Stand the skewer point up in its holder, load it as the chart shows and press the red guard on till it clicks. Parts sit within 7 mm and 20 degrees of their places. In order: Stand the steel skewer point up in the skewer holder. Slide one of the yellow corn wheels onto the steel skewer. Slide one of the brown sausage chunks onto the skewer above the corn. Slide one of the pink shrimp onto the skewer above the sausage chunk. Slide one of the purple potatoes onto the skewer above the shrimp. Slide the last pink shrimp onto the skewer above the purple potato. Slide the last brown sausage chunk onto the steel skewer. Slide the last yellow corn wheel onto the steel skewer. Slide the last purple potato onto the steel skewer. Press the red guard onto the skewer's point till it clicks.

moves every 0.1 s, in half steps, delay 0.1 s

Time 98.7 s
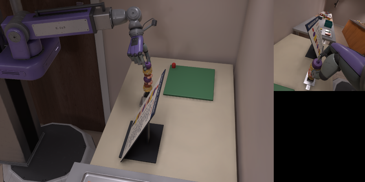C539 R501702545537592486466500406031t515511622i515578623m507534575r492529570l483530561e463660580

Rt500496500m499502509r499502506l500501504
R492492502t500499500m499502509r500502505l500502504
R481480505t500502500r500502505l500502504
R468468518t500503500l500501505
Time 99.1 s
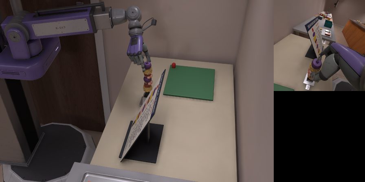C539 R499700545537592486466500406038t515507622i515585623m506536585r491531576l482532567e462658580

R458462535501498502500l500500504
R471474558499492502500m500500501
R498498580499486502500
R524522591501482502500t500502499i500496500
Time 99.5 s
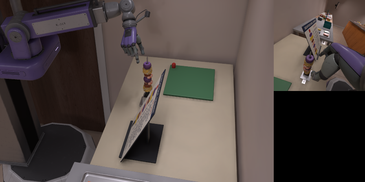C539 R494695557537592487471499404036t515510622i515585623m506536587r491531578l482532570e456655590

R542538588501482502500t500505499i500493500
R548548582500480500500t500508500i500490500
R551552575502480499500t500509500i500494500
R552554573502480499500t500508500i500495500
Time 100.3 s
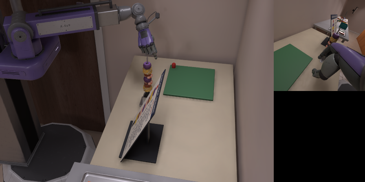C539 R516717591538592499498499400020t515518622i516571623m506536585r491531577l482532569e470672613

R552560566502478499500t500503500
R552560566502480499500t500503500i500499500l500500501
R552562566501482498500t500507499i500494499m500499498r500500498l501500498
R547560563501482498500t500502500i499500500m500499500r500501500l501501500
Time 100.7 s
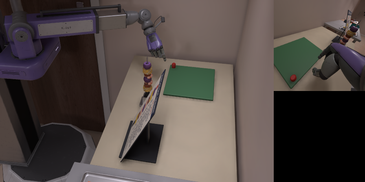C539 R528731605538592504512499401018t515521622i516571623m506536587r491531578l482532570e478683623

R543556556502484499500t500503500i500499500m500500499r500500499
R536546546502488499500t500499501i500504501m500500501r500500501
R525536530i500502500l500500501
R515522516
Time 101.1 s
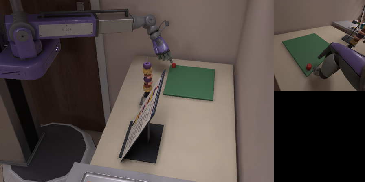C539 R535740615538592508521500402017t515523622i515572623m506536586r492532578l482532570e483691629

hold
R498500501
hold
hold
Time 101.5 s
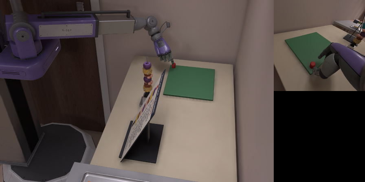C539 R536743617538592508521500402018t515522622i515573623m506536587r491532579l482532570e485694631

R508514500501498498500
R515532502t500503500
R517538501t500506500i500497500
R515532502t500509500i500494500
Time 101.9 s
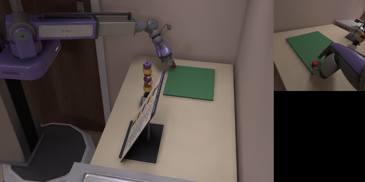C539 R539748617539592509522500402015t515525622i515572623m506536587r491532579l482532571e487698631

R508518500t500505500i500491500
Rt500505499i501491499
Rt500504500i500497500
Rt500501499i500502500
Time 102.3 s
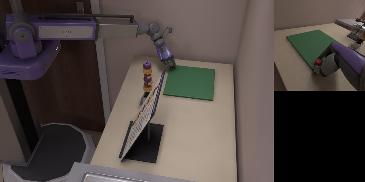C539 R540751617539592509522500402005t515530622i516564622m506536587r491532579l482532571e488701631

Rt501514495i501488497m500499498r500499497l501500498
Rt503526488i504472491m500498496r500499496l501499496
Rt505533483i507464485m500498496r500499496l502499496
Rm500498496r500499496l502499496
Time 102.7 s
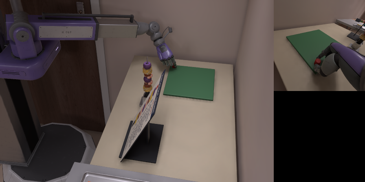C539 R540751617539592509522500402000t511535620i526561623m506534584r492531575l482531567e488701631

R498488499t510530484i496467484m500498496r500499496l502500496
R498470499t514524489i501473490m500499496r500499496l501499496
R496446493t514517493i501483495m500499496r500499496l501499496
R491424482500504500500t512514495i500486496m501499496r500499496l500499496
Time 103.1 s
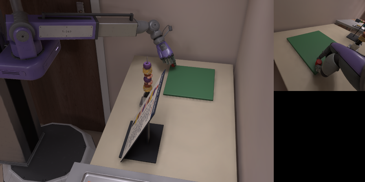C539 R540745617539592509522500402000t515533621i517564623m506533579r492529571l484530562e488696631

R481414464500508500500t506514495m501499496r500499496
R474414445500512500500t500516494i502483495m500499496r500499496l500500498
R468416432500516500500t498520492i503480494m500499496r500499496l500501498
R465422429500518500500t499524489i504477492m500500497r500500496
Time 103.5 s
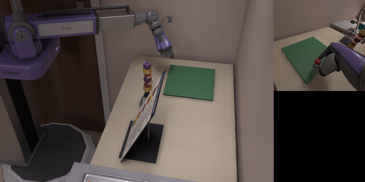C539 R535727607539592506514500401000t520532621i516563622m507531574r492528567l483530558e484681624

R464424425500518500500t500527487i505473490m500500497
R463424423500518500500t501530485i506470488m500501498
R463428423500518500500t501532483i507467486m500501498r500501498
R462430424500520500500m500501498
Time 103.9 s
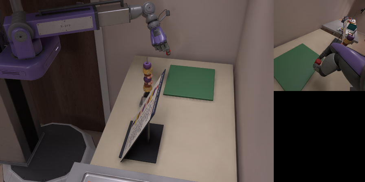C539 R528711591540592501501501400000t519533621i516562622m507532571r492528565l483531557e479667612

R459430422500520500500r500500498
R458428418498520501500t500531483
R459430420498518501500
R458432418500518500500t500531484i507466485
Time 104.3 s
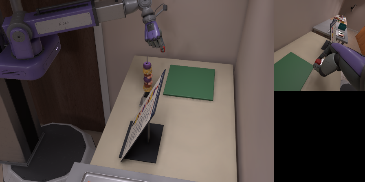C539 R520699576539592496488501401000t519534621i516563622m507533570r492529564l483531557e476658604

R456438419500520500500
R453442416498520499500
R451452416498518499500
R452466420498516501500
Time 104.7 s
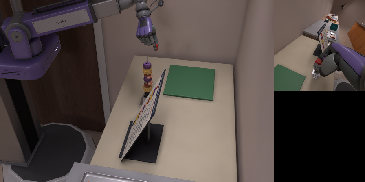C539 R509685557539592490474501404000t518534621i516563622m507533570r492529564l483531557e469645589

R460480432498514501500
R469490449498510501500
R478496467498506501500
Rt499524489i505472490l501500500
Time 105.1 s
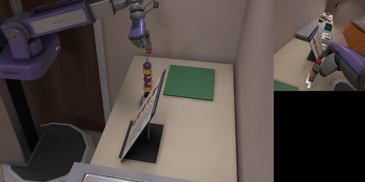C539 R502682546538592487467500406000t518534621i516563622m507533570r492529564l483531557e465644581

Rt497516494i503481495m500499499r500500498l501500499
Rt497512496i502484496
Rt500513495
R499504498501502502500t502516494i502488497l500500501
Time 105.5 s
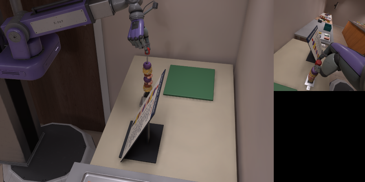C539 R502682546538592486466500406001t513530622i516561622m507532569r493528563l483531555e465644581

R500514500t503518494m500501501
R501522502
R498522501
R498520499
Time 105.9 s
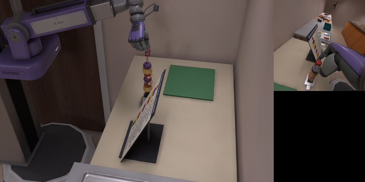C539 R502686546537592486465500406002t513530622i516561622m507533570r493528563l483531556e466646581

R498520499
R498520499t504518494
R498516499
R498512499
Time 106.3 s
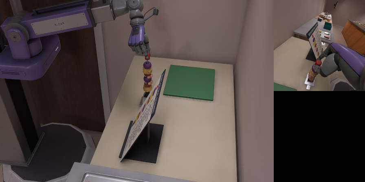C539 R502690546537592486465500406001t514531622i516561622m507533570r493528563l483531556e465650581

R500510500t503521492i502485496l501500501
Rt504524490i503481494
Rt504527488i504477492
Rt504530486i504473489
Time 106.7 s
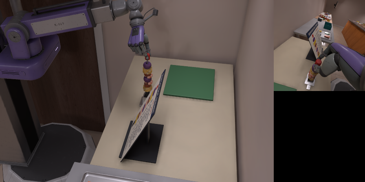C539 R502690546537592486466500406000t516532621i516562622m507533570r493528563l483531556e465650581

Rt504532484i506469487
R499506498t504532483i507467485
R499498498
R499490498t504532484
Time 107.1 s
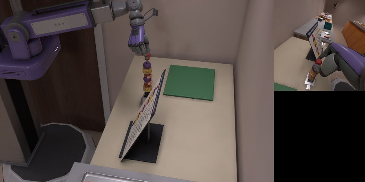C539 R502690546537592486466500406000t516533621i516562622m507533570r493528563l483531556e465650581

R499490498
Rt503530486i505471488
R498494499t503527488i505474491
Rt503530485i505471488
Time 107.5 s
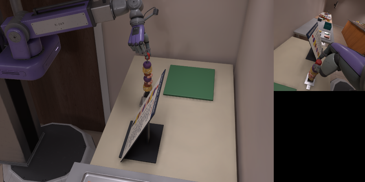C539 R502689546537592486465500406000t516532621i516562622m507533570r493528563l483531556e465649581

Rt505532483i507466485
hold
hold
R499500498t503527488i505473490l500500501
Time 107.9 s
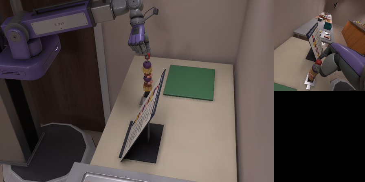C539 R502689546537592486465500406000t516533621i516562622m507533570r493528563l483531556e465649581

R499504498t501511496i502489497r499500500
Rt500499500i500501500r501500500l501500500
Rr501500500l501500500
Rr500500499
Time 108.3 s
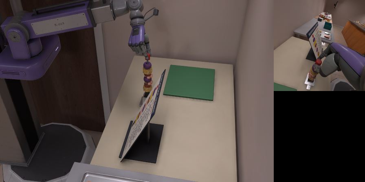C539 R502690546537592486465500406003t516531622i516564622m507533570r493528564l483531556e465650581

R494496502t500500499i500499500
R483486505t500498499i499502500r499500500
R469470509t500494500i499506501m500500503r499500503l500500502
R452450516t500491500i500510500m499501510r499499505l499500508
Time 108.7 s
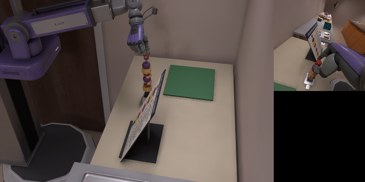C539 R500688547537592486465500406005t516529621i515565623m507533570r493528564l483531556e464649581

R439436520t500490501i500511500m500501507r499501508l499500507
R438430518t500490501i500511500m500500507l500501510
R448432515t500490501i500511500m500501506r500501504
R463446510t500489500i500511499r500501503l500502504
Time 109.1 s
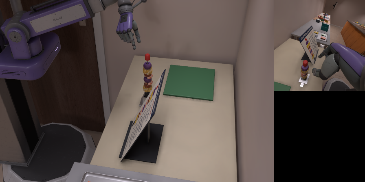C539 R487673551537592486466500406026t515516622i515581623m507533581r492529573l482531566e451637585

R477464507t500491500r500501503l500502504
R488480503m499502504l500501502
Rr500501502l500501502
hold
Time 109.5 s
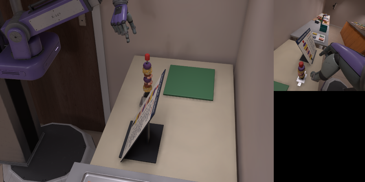C539 R484668553537592486466500406039t515507622i515588622m506535585r492530577l482532569e449633586

Rm500501501
hold
hold
hold
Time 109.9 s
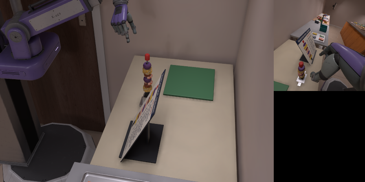C539 R485668552537592486465500406041t515507622i515588622m506536587r492531577l482533570e449633586

hold
hold
hold
hold
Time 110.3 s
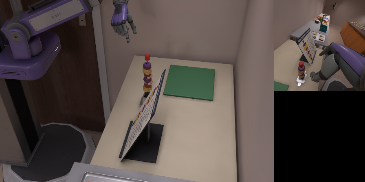C539 R485668552537592486465500406041t515507622i515588622m506536587r492531577l482533570e449633586

done
